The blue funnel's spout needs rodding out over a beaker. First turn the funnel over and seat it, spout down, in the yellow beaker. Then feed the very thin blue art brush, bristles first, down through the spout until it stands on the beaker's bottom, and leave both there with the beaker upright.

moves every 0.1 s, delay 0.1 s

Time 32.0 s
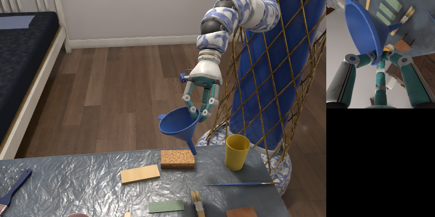C538 R529621398480566428595532503000t500490646i505504646m494504646e590590494

R563503524503488515500e541513543
R562505526503488515500e539513546
R560506527503489514500e535512547
R555507526503490513500e530511545
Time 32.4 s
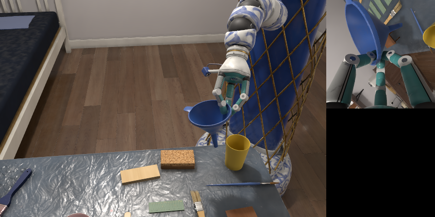C538 R549622406479566428587546516000t500490646i505504646m494504646e603595508

R551507524502491512500e526510543
R546507522502492511500e522509539
R540506520502493509500e518507534
R530505516502495507500e513505526
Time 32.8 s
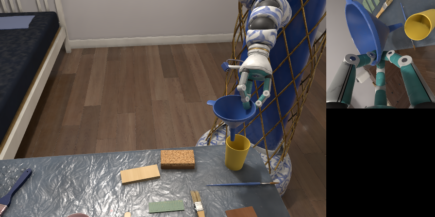C538 R565624414478565427579556526000t500490646i505504646m494504646e611597521

R521504512501496505500e508503519
hold
R506501503
hold
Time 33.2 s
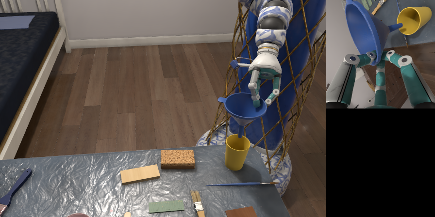C538 R570625417477565427575559529000t500490646i505504646m494504646e613598526

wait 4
R500500500
R499501500
hold
hold
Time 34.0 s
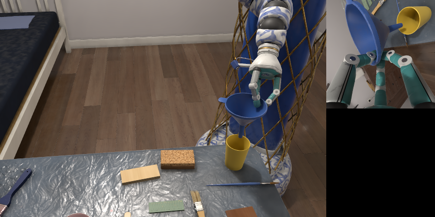C538 R570626417477565427575559529000t500490646i505504646m494504646e613598526

hold
R501504500500500501500e497506503
R502509501499500501500e493513506
R502519502499500502500e488521511
R502528503498500502500e487524514
